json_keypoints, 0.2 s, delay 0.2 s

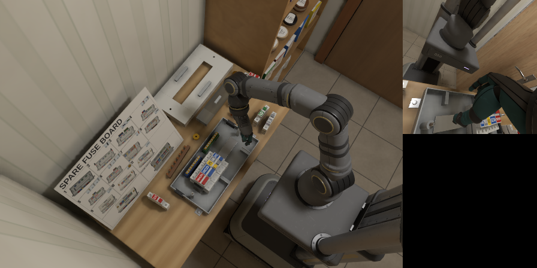R 371 9 132, 1 1 -100, -81 59 0, 38, tips 12 4 105, 12 74 105, 5 36 62. Base. Camera 249 482 1290, 19 -31 -93, -81 -58 3
{"arm": {"points": [370.0, 7.5, 251.6, 394.1, -8.5, 131.6, 347.2, 25.8, 131.7], "thumb": [12.3, 4.3, 104.6], "index": [12.5, 73.7, 105.3], "middle": [5.4, 36.2, 62.4]}, "base": [0.0, 0.0, 0.000]}

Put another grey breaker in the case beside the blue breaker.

{"arm": {"points": [341.1, -91.7, 248.2, 352.3, -118.5, 128.2, 330.7, -64.5, 128.2], "thumb": [12.3, 4.4, 104.7], "index": [12.5, 73.9, 105.3], "middle": [5.4, 36.7, 61.7]}}
